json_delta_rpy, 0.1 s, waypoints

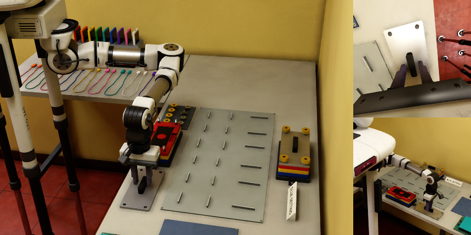R 546 -297 30, 0 -1 -100, -99 11 0, 32. Base. Camera 827 -1415 929, -13 85 -51, 99 12 -4

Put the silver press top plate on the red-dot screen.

{"arm": {"position": {"x": 0.1, "y": 0.1, "z": -11.0}, "rotation": {"roll": 0.5, "pitch": 0.0, "yaw": 0.0}}, "base": {"forward": -0.2, "left": 0.0, "turn_left": 0.0}}
